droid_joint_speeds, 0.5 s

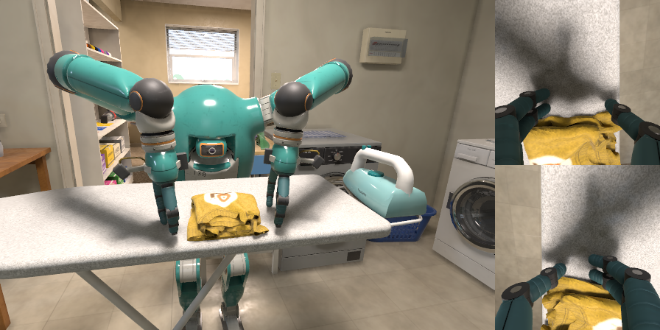R joints 135 54 -105 78 -61 75 34, 599 -127 905, 0 8 -100, -98 -19 -2, 30, tips 0 -24 145, 12 23 146, -12 23 147. L joints 137 51 -107 79 -59 73 35, 588 95 906, 0 -9 -100, 97 -22 2, 76, tips 0 47 145, 12 -46 147, -12 -46 147. Torso joints 368. Camera 1115 -94 1165, -94 22 -28, 22 98 2

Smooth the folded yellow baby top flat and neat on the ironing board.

[0.00, -0.11, -0.03, -0.08, -0.02, 0.04, 0.03, 0.76, 0.000, 0.000, 0.000, 0.000, 0.000, 0.000, 0.000, 0.000, 0.000, 0.01, -0.11, -0.04, -0.05, -0.03, 0.03, 0.12, 0.39, 0.000, 0.000, 0.000, 0.000, 0.000, 0.000, 0.000, 0.000, 0.000, 0.000]
